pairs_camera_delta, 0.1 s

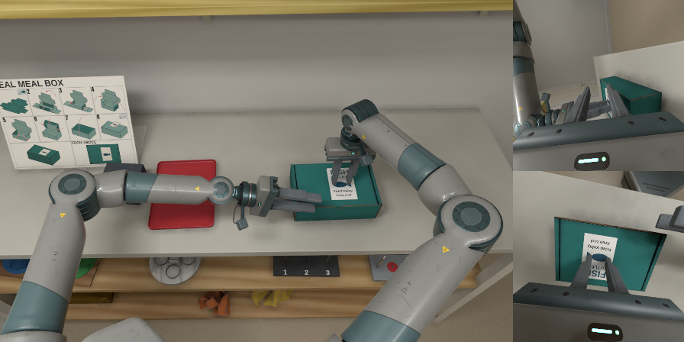R 254 25 1077, 2 60 80, -100 4 -1, 32. L 155 88 984, 97 14 19, -23 59 77, 40. Base. Camera 972, -1 -61 -80

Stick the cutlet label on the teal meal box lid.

R: position x=+1 y=+8 z=+8 rotation rx=-0.2 ry=+0.0 rz=+0.0 | L: position x=+0 y=+0 z=+0 rotation rx=+0.0 ry=+0.2 rz=+0.1 | base forward=+0 left=+0 turn_left=+0.0
